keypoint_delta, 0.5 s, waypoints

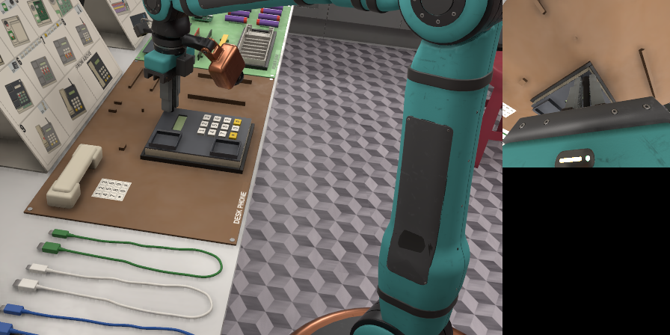R -118 593 1070, 0 100 0, 47 0 88, 14. Camera 635, 5 57 82, 100 -8 0

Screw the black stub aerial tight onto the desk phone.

R500499499496500491506500508
